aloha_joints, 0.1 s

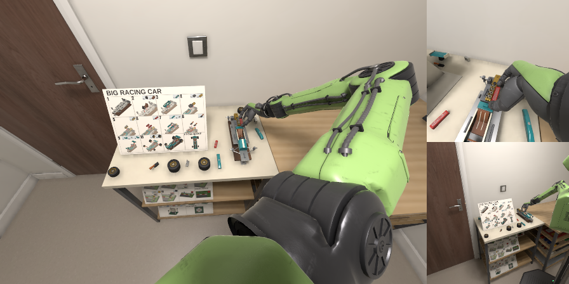R joints -45 97 89 0 142, 471 -511 85, 27 40 -87, 82 -57 -1, 31, tips 16 16 125, 15 78 125, 6 45 63, -10 43 55. Torso joints 694. Base. Head -38 52. Camera 109 -47 642, 48 -38 -79, -61 -79 0
[-0.784, 1.699, 1.553, -0.004, 2.470, 0.32, 0.016, 0.016, 0.125, 0.015, 0.078, 0.125, 0.006, 0.045, 0.063, -0.010, 0.043, 0.055, 0.694, 0.000, 0.000, 0.000, -0.662, 0.909]

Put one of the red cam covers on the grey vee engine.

[-0.785, 1.694, 1.555, -0.007, 2.466, 0.33, 0.016, 0.015, 0.125, 0.015, 0.079, 0.125, 0.006, 0.045, 0.063, -0.010, 0.042, 0.056, 0.699, 0.000, 0.000, 0.000, -0.662, 0.909]
